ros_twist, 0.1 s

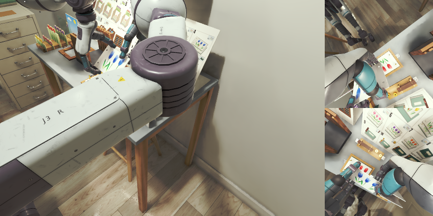R 710 165 180, -76 -10 -65, 64 9 -76, 14, tips 21 41 153, 34 75 155, 9 75 154. L 661 263 148, 63 1 -78, 77 11 62, 100, tips 21 0 153, 30 -120 154, 6 -121 154. Base. Camera 369 -446 578, 48 54 -69, 78 -62 6

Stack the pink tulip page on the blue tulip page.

right_twist: {linear: {x: 0.020, y: -0.078, z: 0.009}, angular: {x: 0.00, y: 0.00, z: 0.00}}
right_gripper: {position: 0.014}
right_thumb: {thumb_x: 0.000, thumb_y: 0.000, thumb_z: 0.000}
right_index: {index_x: 0.000, index_y: 0.000, index_z: 0.000}
right_middle: {middle_x: 0.000, middle_y: 0.000, middle_z: 0.000}
left_twist: {linear: {x: -0.065, y: 0.043, z: -0.074}, angular: {x: 0.00, y: 0.29, z: 0.00}}
left_gripper: {position: 0.085}
left_thumb: {thumb_x: 0.000, thumb_y: 0.000, thumb_z: 0.000}
left_index: {index_x: 0.000, index_y: 0.000, index_z: 0.000}
left_middle: {middle_x: 0.000, middle_y: 0.000, middle_z: 0.000}
cmd_vel: {linear: {x: 0.000, y: 0.000}, angular: {z: 0.00}}
